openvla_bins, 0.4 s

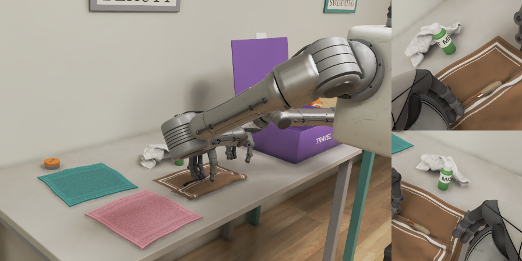R 159 100 1645, -13 99 3, -71 -12 70, 63, tips 12 11 134, 25 91 135, 7 91 135, -12 91 132. L 39 161 1558, 13 97 20, 70 5 -71, 29, tips 15 -28 135, 25 -73 135, 6 -72 135, -11 -74 131. Base. Camera 667, 7 -95 -31

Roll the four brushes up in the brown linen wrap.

128 128 128 128 128 128 156 128 128 128 128 128 128 128 128 128 128 128 128 121 126 134 128 128 128 75 128 128 128 128 128 128 128 126 128 128 128 128 128 128 128
